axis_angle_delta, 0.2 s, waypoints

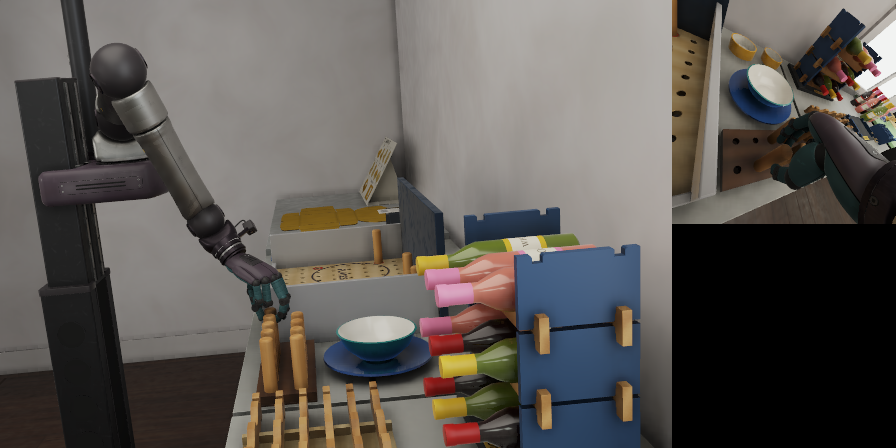R 376 -266 107, 9 -6 -99, 82 -56 10, 32, tips 15 23 124, 24 70 125, 6 71 125, -10 40 66, -22 39 60. Base. Camera 497 -1664 556, 2 98 -19, 100 -4 -8

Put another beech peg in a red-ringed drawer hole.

position: 0.0 0.0 -0.1; gripper: 2.4; thumb: 0.0 0.4 0.0; index: 0.0 -0.5 0.0; middle: 0.0 -0.4 0.0; ring: 0.0 0.0 0.0; little: 0.0 0.1 -0.1
base: 0.0 0.0 0.0
